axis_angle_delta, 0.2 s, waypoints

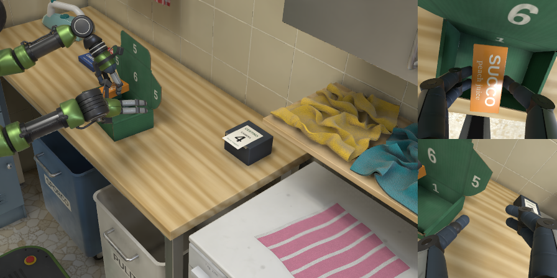R 484 -206 176, 90 8 -42, 29 -84 45, 59, tips 0 -38 145, 12 37 146, -12 38 146. L 535 13 125, 21 2 -98, 8 -100 -1, 43, tips 0 30 145, 12 -30 147, -12 -30 147. Base. Camera -244 -1383 1102, 53 60 -60, 76 -64 3

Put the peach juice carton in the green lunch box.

right position: 0.0 0.0 0.0; gripper: 5.9; thumb: 0.0 0.0 0.0; index: 0.0 0.0 0.0; middle: 0.0 0.0 0.0
left position: 0.3 -4.6 -0.6; rotation: -0.07 -0.02 -1.00 8.8; gripper: 2.8; thumb: 0.0 -0.8 -0.2; index: 0.0 0.7 -0.1; middle: 0.0 0.7 -0.1
base: 0.0 0.0 0.0
